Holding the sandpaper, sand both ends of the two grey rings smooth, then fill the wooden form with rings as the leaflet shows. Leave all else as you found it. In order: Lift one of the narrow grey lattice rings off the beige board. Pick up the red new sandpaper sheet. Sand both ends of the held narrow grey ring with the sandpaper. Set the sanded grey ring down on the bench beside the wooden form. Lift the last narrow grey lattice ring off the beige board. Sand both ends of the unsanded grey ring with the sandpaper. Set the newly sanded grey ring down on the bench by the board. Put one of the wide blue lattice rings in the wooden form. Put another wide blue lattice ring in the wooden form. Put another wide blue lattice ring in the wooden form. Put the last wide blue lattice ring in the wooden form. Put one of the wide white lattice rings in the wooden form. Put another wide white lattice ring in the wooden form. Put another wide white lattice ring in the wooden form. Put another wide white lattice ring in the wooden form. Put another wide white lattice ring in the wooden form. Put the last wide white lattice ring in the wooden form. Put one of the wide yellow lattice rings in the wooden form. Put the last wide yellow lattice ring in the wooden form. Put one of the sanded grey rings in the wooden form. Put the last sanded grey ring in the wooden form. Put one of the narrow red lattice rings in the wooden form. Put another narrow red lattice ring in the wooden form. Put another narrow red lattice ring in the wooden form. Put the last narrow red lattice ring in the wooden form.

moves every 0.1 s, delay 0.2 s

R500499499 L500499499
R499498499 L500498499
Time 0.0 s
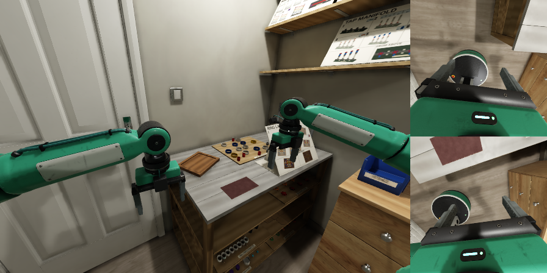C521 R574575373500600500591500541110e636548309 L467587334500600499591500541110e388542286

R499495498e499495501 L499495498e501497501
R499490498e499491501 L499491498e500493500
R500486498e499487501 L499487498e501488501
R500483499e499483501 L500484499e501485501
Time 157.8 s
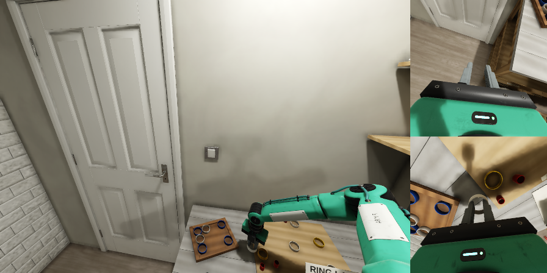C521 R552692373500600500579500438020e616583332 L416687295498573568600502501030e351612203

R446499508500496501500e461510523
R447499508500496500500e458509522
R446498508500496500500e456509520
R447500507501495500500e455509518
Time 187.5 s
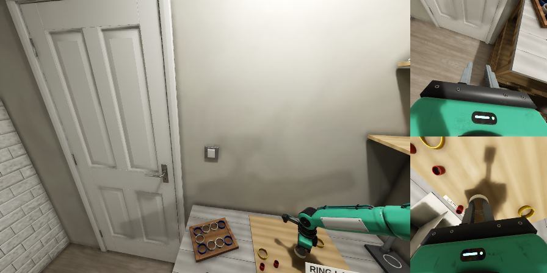C521 R608693368500600499551500586020e639574308 L416688296498573568600502501030e350612204

R448499518500490500500
R448499519500490501500
R448499519500490501500
R448498519500490500500
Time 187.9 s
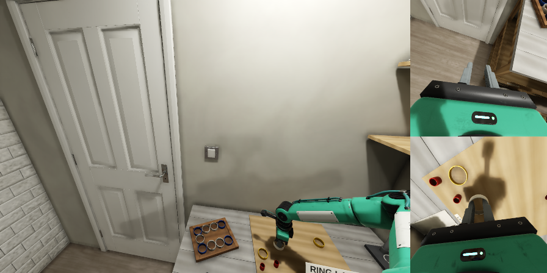C521 R586692376500600499539500592020e630578319 L416687296498573568600502501030e351612203

R448498519501491500500
R448499519501491500500e466507529
R448499518500490500500
R448498519500490500500
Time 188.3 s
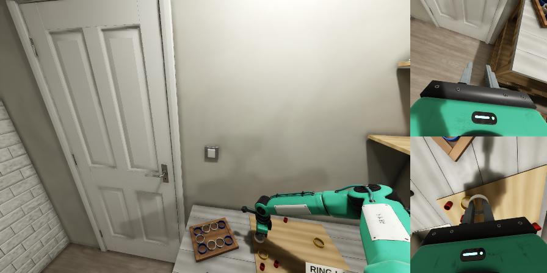C521 R562692385500600500524500597020e618582331 L416687295498573568600502501030e351612203

R449498519500490500500
R449499518500491500500
R450500518500491500500
R454506516501491500500
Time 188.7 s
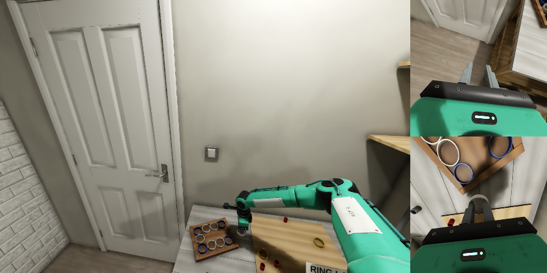C521 R540692394500600499510501599020e602586341 L416687295498573568600502501030e351612203

R462512513501492501500e460512514
R477516507
R491515503
R499510500
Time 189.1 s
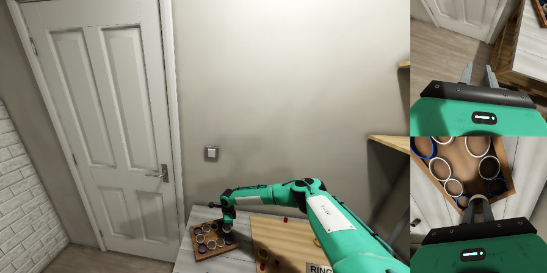C521 R527697398500600499501501600020e587591347 L416687295498573568600501501030e351612203

hold
R500499499
hold
hold
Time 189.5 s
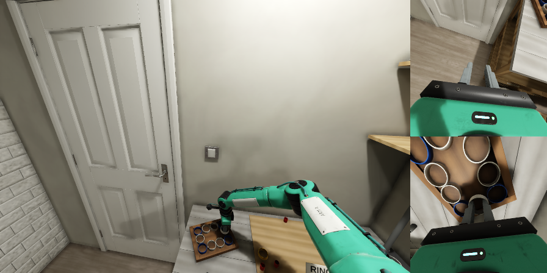C521 R527699399500600500501500600020e585592347 L416687295498573568600502501030e351612203

hold
R502499499
hold
hold
hold
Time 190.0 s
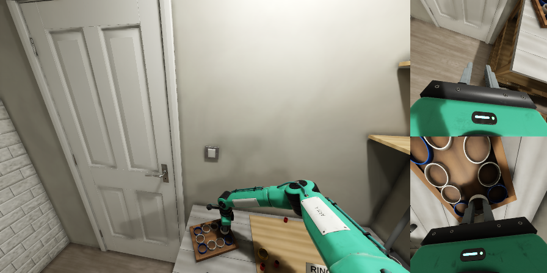C521 R527699399500600500501500600020e585592347 L416687295498573568600502501030e351612203

hold
R500500499
R499502498
R499504498
R500504499
R501504499
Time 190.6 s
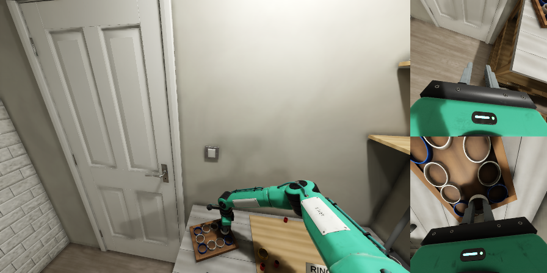C521 R527700398500600500501500600020e585593347 L416687295498573568600502501030e351612203

R501504499
R501505499
R501504499
R501504499
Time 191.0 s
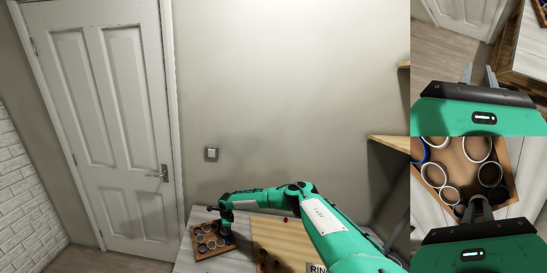C521 R527703398500600500501500600020e584595347 L416687295498573568600502501030e351612203

R501503499
hold
hold
R500499500500500500496
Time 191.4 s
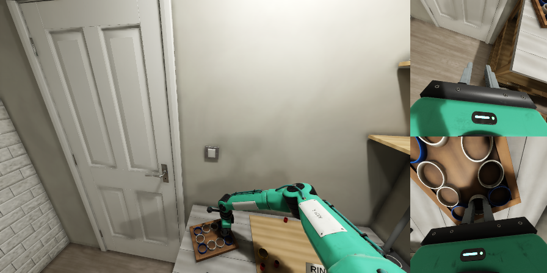C521 R527704398500600500501500600020e584596347 L416687295498573568600501501030e351612203

hold
hold
hold
hold
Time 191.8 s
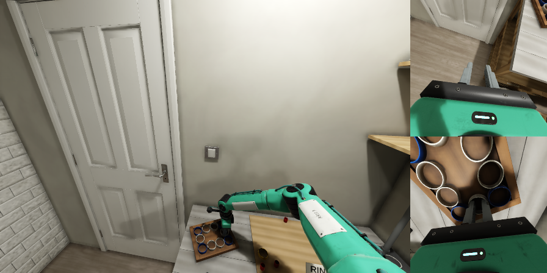C521 R527704399500600500501500600016e583596347 L416687295498573568600501501030e351612203

hold
R501489499500500500493
R502478498
R508467494
R518465488e527476496
R533476480
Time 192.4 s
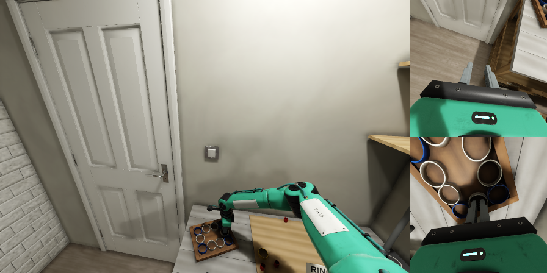C521 R529697397500600500501500600008e588591346 L416687295498573568600501501030e351612203

R544492472
R550501469
R551501469500499499500
R550501469e539489475
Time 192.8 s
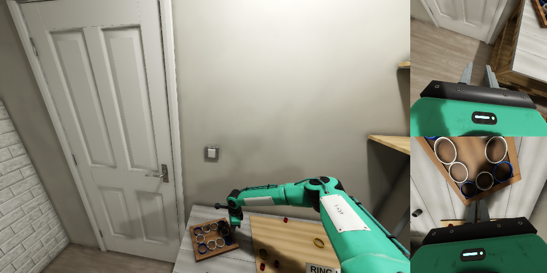C521 R545691388500600500501500600008e606585339 L416687295498573568600501501030e351612203

R549501469e536490474
R547504471e532493474
R542509473e525495478
R527514482
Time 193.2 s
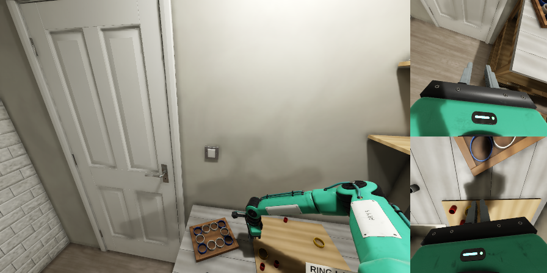C521 R565693376500600500500500600008e622581328 L416688295498573568600502501030e351612203

R512516492
R503511498
R500503499
hold
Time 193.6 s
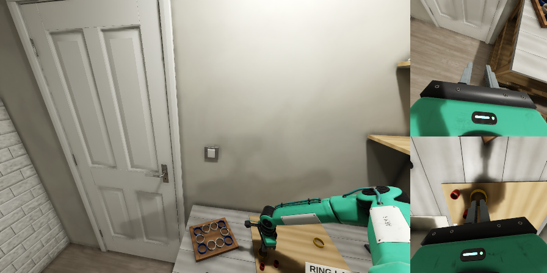C521 R573699371501600500500500600008e624581325 L416687295498574568600502501030e351612203

hold
hold
hold
hold
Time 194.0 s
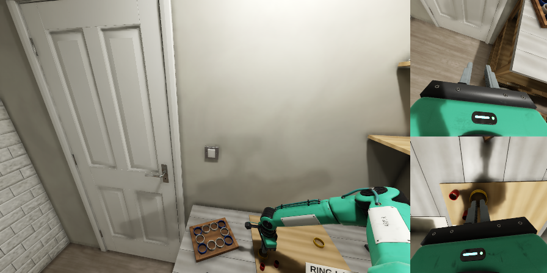C521 R573699371501600500500500600008e624581325 L416687295498573568600502501030e351612203

R499499499
R499499499
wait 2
R500506499
R500514499
R500517499
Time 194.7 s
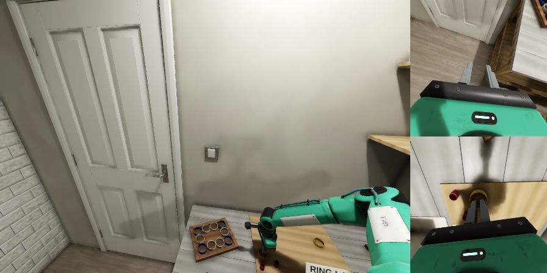C521 R572699371501600500500500600008e624582326 L416687295498573568600502501030e351612203

R500514499500501501500
R500509499
R500504499500500500517
hold
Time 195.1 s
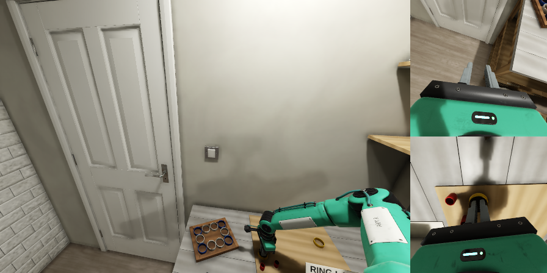C521 R573706371500600500501500600008e622585327 L416687295498573568600502501030e351612203

R500500499
hold
hold
R500491499
R499481500
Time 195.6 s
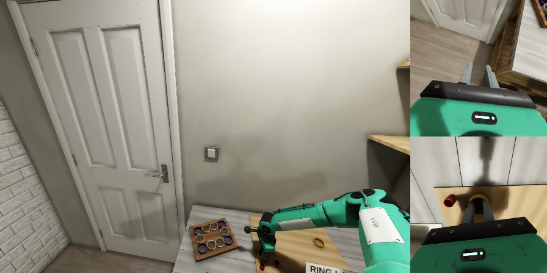C521 R572706371500600500501500600020e621585327 L416687296498573568600502501030e351612203

R493468502
R484462503
R468472508e490493511
R453487513e473503524
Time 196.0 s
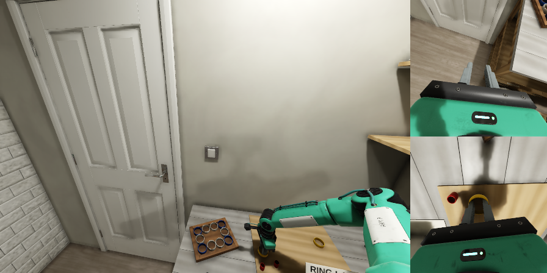C521 R569695372500600500501500600020e624581325 L416687295498573568600502501030e351612203

R445497516500500500500e464508529
R445499516e461510528
R446499514e460509526
R446498514e458509524
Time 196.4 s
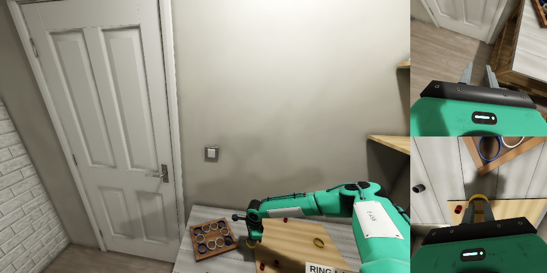C521 R552692377500600500501500600020e612583336 L416687295498574568600502501030e351612203

R446498515e456510522
R446499515e453510521
R447499514
R447499515
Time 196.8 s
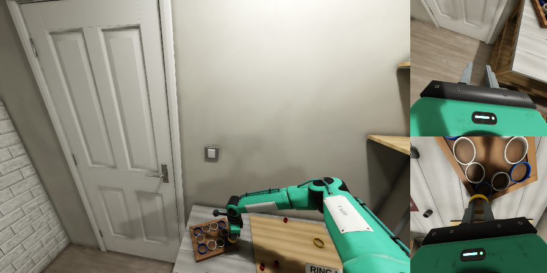C521 R529692384500600499501501600020e594587345 L416688295498573568600502501030e351613203

R452505513
R461512510
R477517506
R490516503
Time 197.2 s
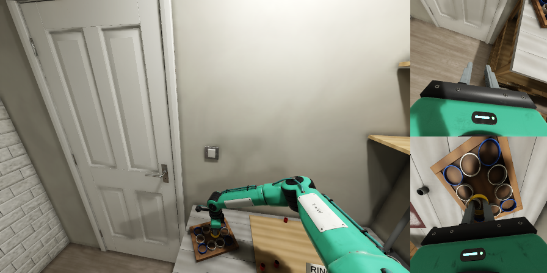C521 R508694390500600499501501600020e576592350 L416687295498573568600501501030e351612203

R498510500
R500503499
hold
hold
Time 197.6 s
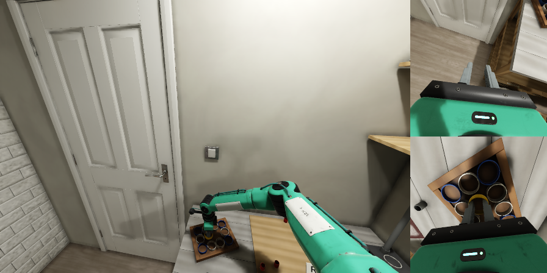C521 R503699391500600500501500600020e571596350 L416687295498573568600502501030e351612203

hold
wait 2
R502499499
hold
hold
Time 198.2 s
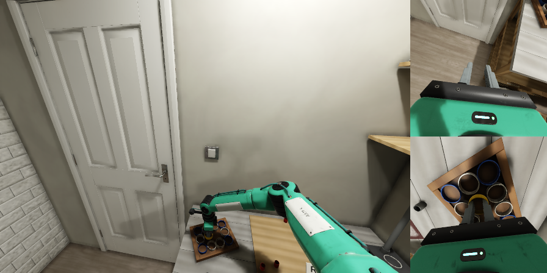C521 R504699391500600500501500600020e572596350 L416687295498573568600501501030e351612203

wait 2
R500501500
R499503500
R499504499
R500504498
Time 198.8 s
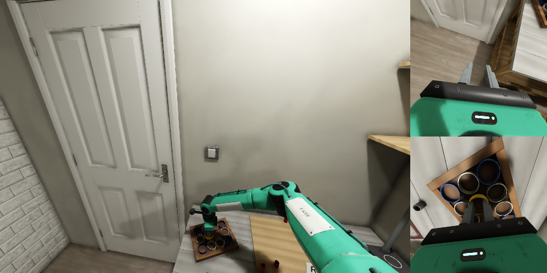C521 R504700392500600500501500600020e571596350 L416687295498573568600501501030e351612203

R501504499
R501504499
R501504499e494500501
R501504499e494501501
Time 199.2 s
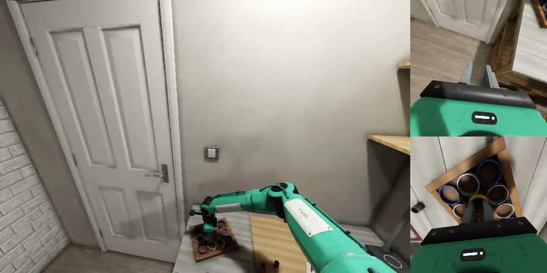C521 R504702391500600500501500600020e570598349 L416687295498573568600501501030e351612203

R500503500
R500503499
R500501499
hold
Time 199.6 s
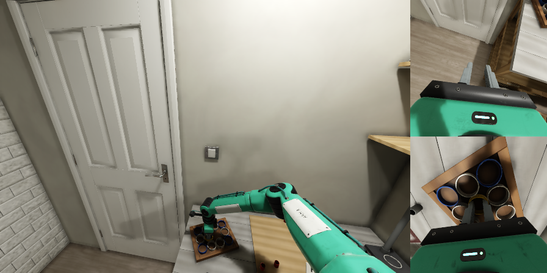C521 R504704392500600500501500600020e569598349 L416687295498573568600501501030e351612203

R501499499501500500496
hold
R500499499500500500500
hold
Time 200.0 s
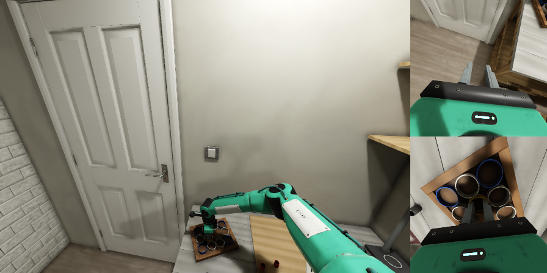C521 R504704391500600500501500600016e569598349 L416687295498573568600501501030e351612203

hold
hold
R501490499500500500492
R503479499
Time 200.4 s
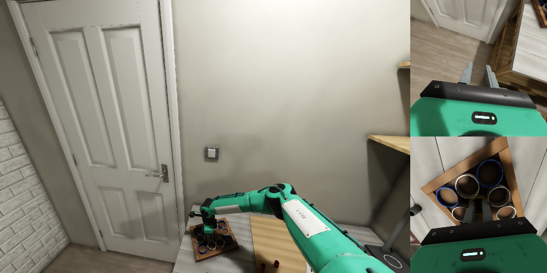C521 R504704391500600500501500600016e569598349 L416687295498573568600501501030e351612203

R511467500500502500500
R522465499500504500500
R538475498500508500500e535482496
R552490497500510500500e542488490
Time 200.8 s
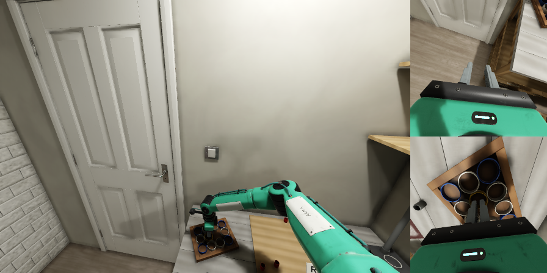C521 R507695391500600500503500600007e577591350 L416687295498573568600501501030e351612203

R559499497500511500500e544492486
R560501496500512500500e541494485
R559500496499512500500e538493484
R558500496499511500500e538494481
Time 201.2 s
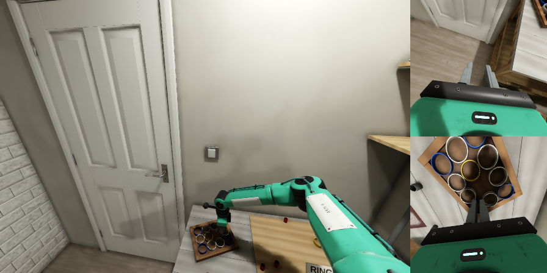C521 R530691390500600501520499598007e595587344 L416687295498573568600501501030e351612203

R558500497500511500500e535493481
R559500497500512500500
R558499497500512500500
R558500496500512500500
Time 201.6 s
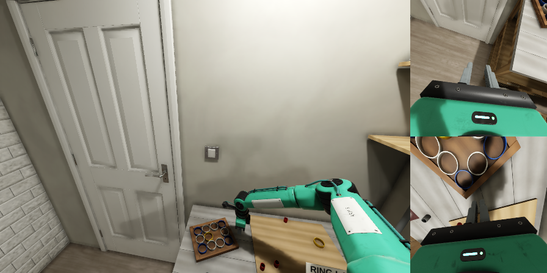C521 R555691389500600500536500593007e611584336 L416687295498573568600501501030e351612203

R558499497500511500500
R558499497500511500500
R558499497500511500500e520494482
R558500496500512499500e517492484
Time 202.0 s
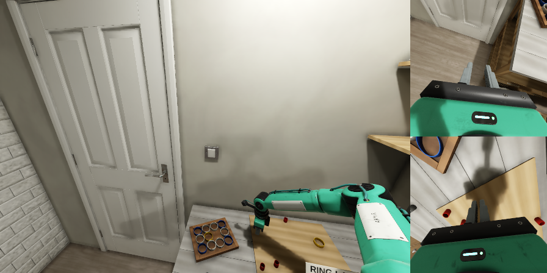C521 R579692388499600500551501586007e623582327 L416687295498573568600502501030e351612203

R558500496500512499500
R557499497500511500500
R558499496500511500500
R558499496501512500500
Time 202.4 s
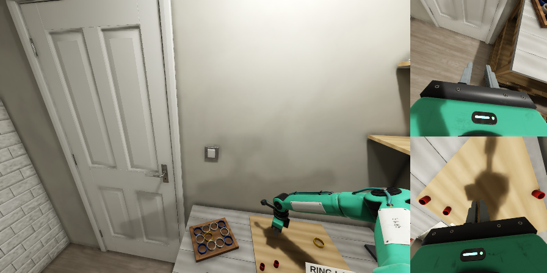C521 R601692388500600500563500577007e630579319 L416687295498573568600502501030e351612203

R558499496501512499500
R558499497500511499500
R558499497500511500500
R556500497500512500500
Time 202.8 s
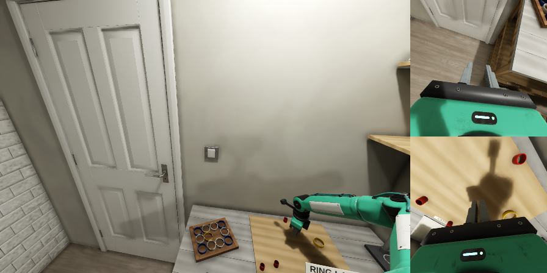C521 R628692387500600500577500564007e634579314 L416687296498573568600502501030e350612203

R553502497500512500500e496505503
R547507497500510499500
R531512498501506499500
R514516497
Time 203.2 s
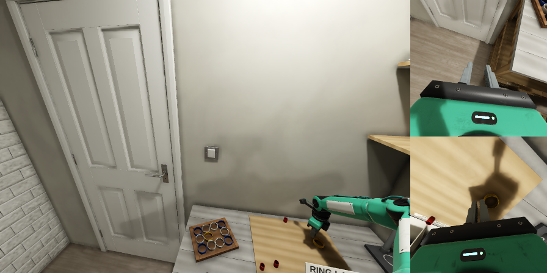C521 R651694386499600500586501551007e633581315 L416687296498573568600502501030e350612203

R503510499
hold
hold
R500498498
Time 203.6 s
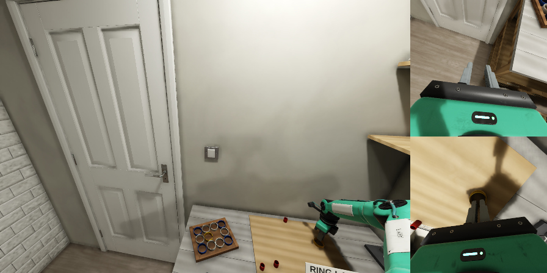C521 R654699385500600500587500549007e631585316 L416687295498573568600502501030e350612203

hold
hold
hold
R498498499
hold
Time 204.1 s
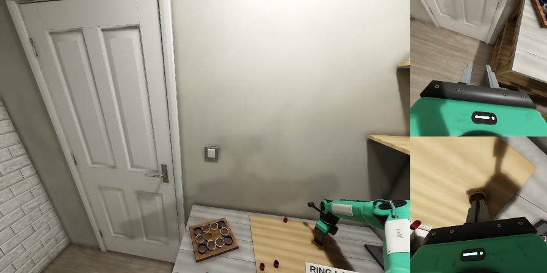C521 R655699385500600500587500549007e631585316 L416687295498573568600502501030e350612203

hold
hold
R499506498
R499514498
R499517498
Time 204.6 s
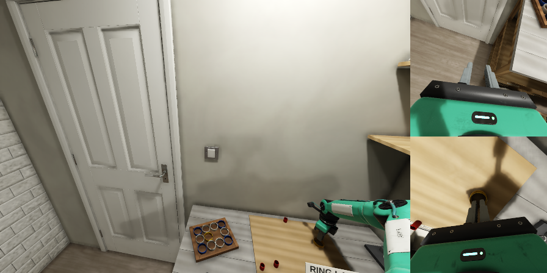C521 R654700385500600500587500549007e631586317 L416687296498573568600502501030e350612203

R500514498
R500508498
R499503499500500500518
R499501498
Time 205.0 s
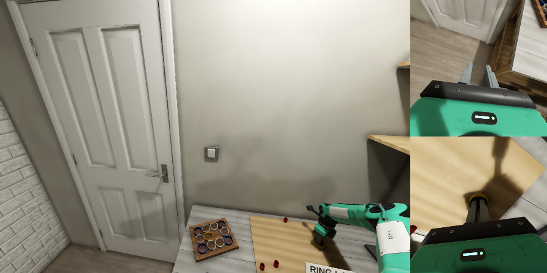C521 R654706385500600500587500549007e628591318 L416687295498574568600502501030e350612203

hold
hold
hold
hold
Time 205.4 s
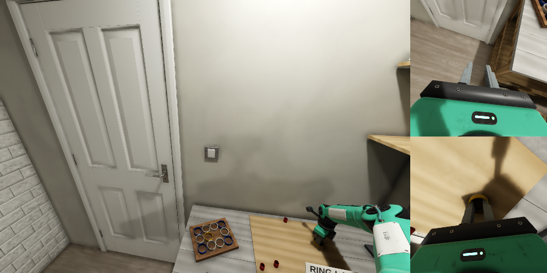C521 R654707385500600500587500549021e627592319 L416687295498573568600502501030e350612203

hold
R500490499
R499480499
R494468500
R484462500500498500500
R468471501500495500500
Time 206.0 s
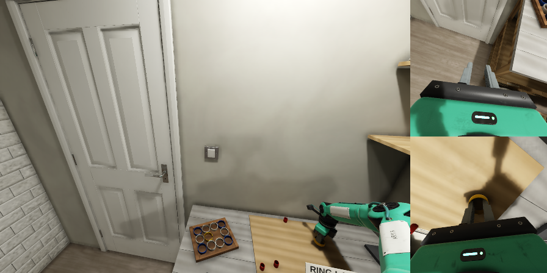C521 R653700385500600500587500549020e631585316 L416687295498573568600502501030e350612203

R453486502500492500500
R445496504500491500500e497493506
R444499504500491500500
R443499503500491501500
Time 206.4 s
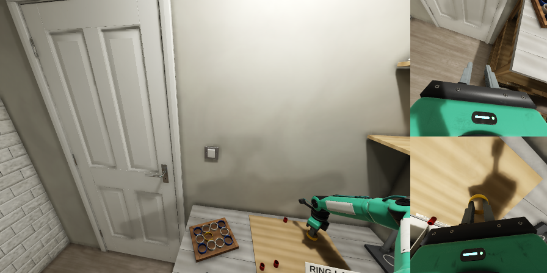C521 R633692387501600500581500559020e634578314 L416687296498573568600502501030e350612203

R444499502500491501500
R445498502500491500500
R444498503500491500500
R444499504500491500500
